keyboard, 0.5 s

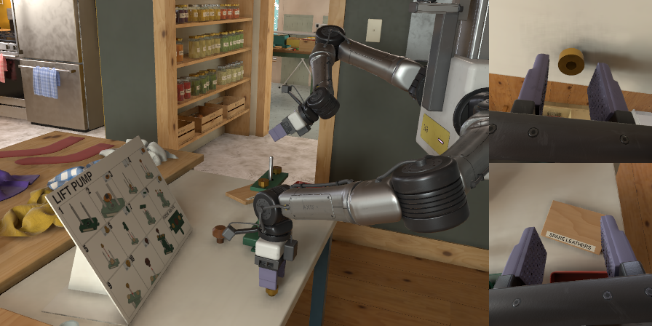R 117 404 1435, -73 62 29, 37 0 93, 57. L 76 579 892, -1 100 0, 38 0 93, 42. Base. Camera 617, 1 33 94, 100 -3 0

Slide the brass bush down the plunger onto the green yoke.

L> d1 f14 w1
